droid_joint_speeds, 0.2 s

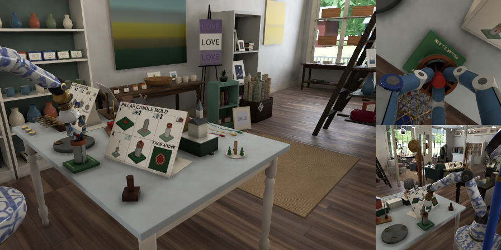R joints -21 19 1 105 -1 41 105, 523 185 153, 25 10 -96, 14 -99 -6, 15, tips 0 -16 147, 14 8 146, -14 8 146. Torso joints 495. Base. Camera 25 -1014 586, 68 66 -31, 69 -72 -1

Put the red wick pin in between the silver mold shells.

[-0.01, -0.06, 0.00, -0.04, 0.00, 0.10, 0.01, 0.90, 0.000, 0.000, 0.000, 0.000, 0.000, 0.000, 0.000, 0.000, 0.000, 0.000, 0.000, 0.000, 0.00]
